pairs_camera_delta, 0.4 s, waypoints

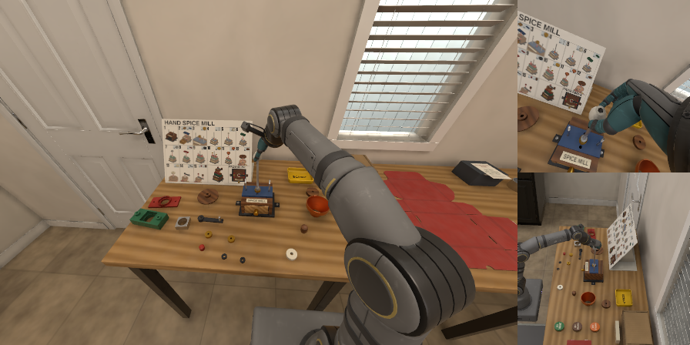R -3 -60 585, -40 66 64, 24 -59 77, 17, tips 13 17 105, 13 56 105, 6 37 56. Base. Camera 571, 0 -78 -63

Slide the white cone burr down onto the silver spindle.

position x=+1 y=+65 z=+52 rotation rx=-0.3 ry=-0.4 rz=+0.2 grip=-15 thumb thumb_x=+0 thumb_y=+4 thumb_z=+0 index index_x=+1 index_y=-5 index_z=-1 middle middle_x=+0 middle_y=+0 middle_z=+0
